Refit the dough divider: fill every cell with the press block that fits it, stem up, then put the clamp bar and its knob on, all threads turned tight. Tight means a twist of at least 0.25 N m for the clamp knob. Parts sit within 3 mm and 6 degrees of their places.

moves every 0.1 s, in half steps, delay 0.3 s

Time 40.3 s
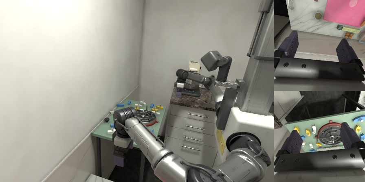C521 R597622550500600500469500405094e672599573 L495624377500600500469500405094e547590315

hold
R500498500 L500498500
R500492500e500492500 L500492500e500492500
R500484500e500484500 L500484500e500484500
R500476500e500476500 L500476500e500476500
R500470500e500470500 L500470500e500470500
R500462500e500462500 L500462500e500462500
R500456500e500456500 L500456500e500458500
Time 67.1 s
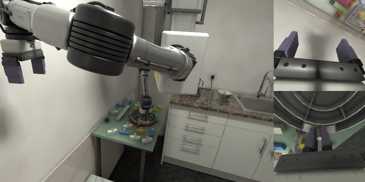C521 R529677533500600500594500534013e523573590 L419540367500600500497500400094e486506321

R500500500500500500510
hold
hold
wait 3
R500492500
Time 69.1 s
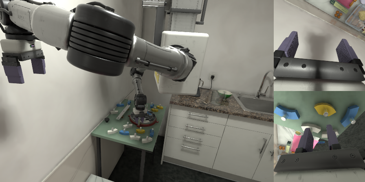C521 R514662500500600500595500532035e505584574 L419540367500600500497500400094e486506321

R493508483e488506482
R496504493
hold
hold
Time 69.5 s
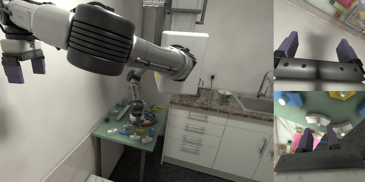C521 R509667488500600500595500531035e500591563 L419540367500600500497500400094e486506321

hold
R500518500
R500538500
R502554499
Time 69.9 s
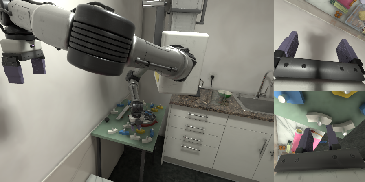C521 R509668487500600500595500531035e499592562 L419540367500600500497500400094e486506321

R500556500498502501465
R501546502
R500528500500500500500
R500512500
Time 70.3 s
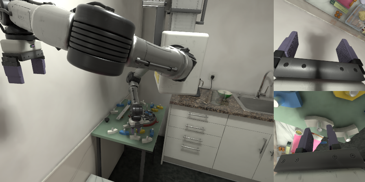C521 R509676487500600500595500531035e500594560 L419540367500600500497500400094e486506321

R500504500
hold
hold
hold
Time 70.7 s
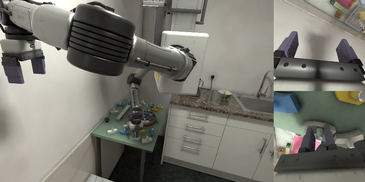C521 R509681487500600500595500530020e501596558 L419540367500600500497500400094e486506321

hold
R500484500
R504464507500504500500
R516444530500516500500
R532434555500530500500
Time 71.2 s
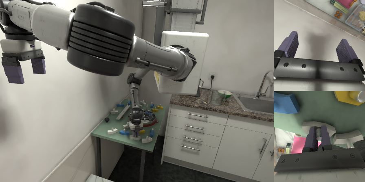C521 R509681487500600500595500530013e502596558 L419540367500600500497500400094e486506321

R547438579500542500500e553456585
R551450591500548500500
R555462598500552500500
R558472599500554500500
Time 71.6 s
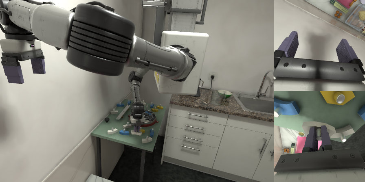C521 R512671493500600500598500520013e505592567 L419540367500600500497500400094e486506321

R558478600500554500500
R556482599500554500500
R557488601500554500500
R558494600500556500500
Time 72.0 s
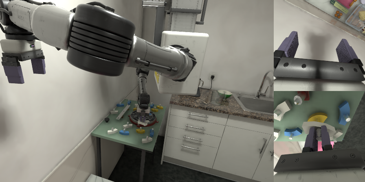C521 R524662512500600500598500483013e521580586 L419540367500600500497500400094e486506321

R558500600500556500500
R558504599500554500500
R553510594500550500500
R549518587500546500500
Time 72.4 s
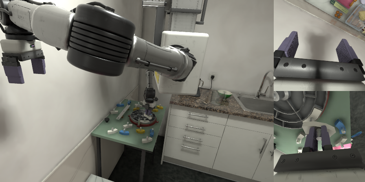C521 R536660533500600500584500446013e537563598 L419540367500600500497500400094e486506321

R540526570500538500500
R529532550502528499500
R517530527502516499500
R508524511500508500500
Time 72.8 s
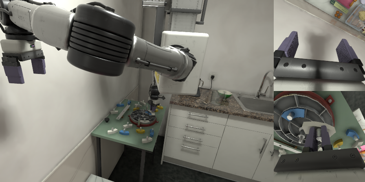C521 R547662553500600500558500419013e546550602 L419540367500600500497500400094e486506321

R502512504
hold
hold
R500512500
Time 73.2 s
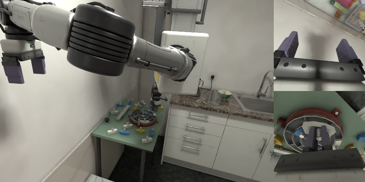C521 R552668560500600500546500411013e547552602 L419540367500600500497500400094e486506321

R500526500500502500500e490522494
R499534498
R497534499
R500528500
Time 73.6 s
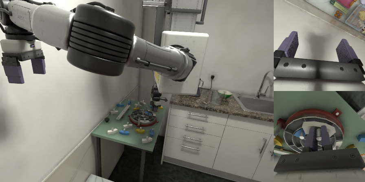C521 R552668560500600500546500411013e547553602 L419540367500600500497500400094e486506321

R501518502
R500508500
R500502500
hold
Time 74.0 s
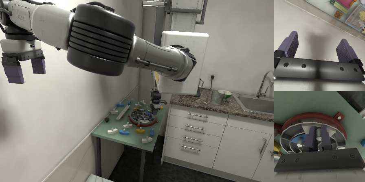C521 R551676560500600500545500411013e545559600 L419540367500600500497500400094e486506321

hold
R500500500500500500510
R500500500500500500509
hold
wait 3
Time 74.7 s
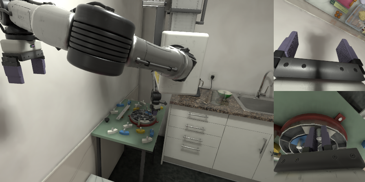C521 R551677560500600500545500411013e545559600 L419540367500600500497500400094e486506321

R500492500
R500476500
R497454511500498500500
R493432529500496500500
R484432559500492500512
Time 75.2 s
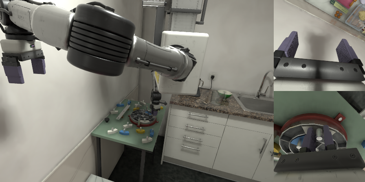C521 R551676560500600500545500411022e545559600 L419540367500600500497500400094e486506321

R473450589500488500500
R467474611500484500500
R464492619500484500500
R467502611500484500500
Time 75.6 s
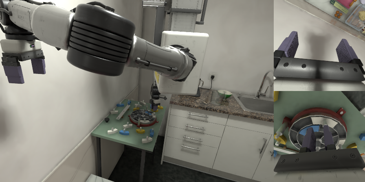C521 R550664566500600500548500412022e547545603 L419540367500600500497500400094e486506321

R472506592500486500500
R478506578500488500500
R481508569500490500500
R484506559500492500500
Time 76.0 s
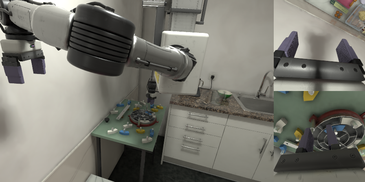C521 R543661590500600500558500418034e548535605 L419540367500600500497500400094e486506321

R486506546500494500500
R487506543502494499500
R487506543502494499500
R486506542500494500500
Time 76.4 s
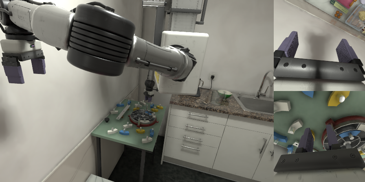C521 R539663604500600500563500423034e548535605 L419540367500600500497500400094e486506321

R486506546500494500500
R485508551500492500500
R485508556500492500500
R485510556500492500500
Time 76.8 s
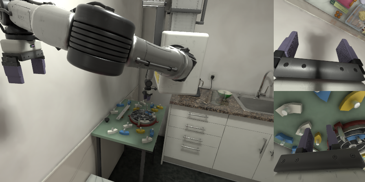C521 R536664613500600500566500425034e547537605 L419540367500600500497500400094e486506321

R484510559500492500500
R484510559501490502500
R487508548501492502500
R492506532500496500500
